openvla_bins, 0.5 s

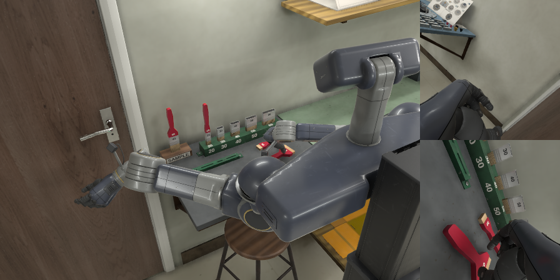R 275 32 1447, 47 49 74, -58 -46 67, 19, tips 15 23 124, 15 71 125, 7 43 74, -10 40 66, -21 39 60. L -427 184 1205, -83 26 49, 24 -63 74, 18, tips 15 -24 125, 16 -70 126, 6 -44 74, -10 -40 66, -21 -39 59. Base. Camera 959, -7 -80 -60

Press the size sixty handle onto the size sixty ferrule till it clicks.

130 141 139 128 128 128 49 128 128 128 128 128 128 128 128 128 128 128 128 128 128 128 128 128 128 128 128 128 46 128 128 128 128 128 128 128 128 128 128 128 128 128 128 128 128 128 128
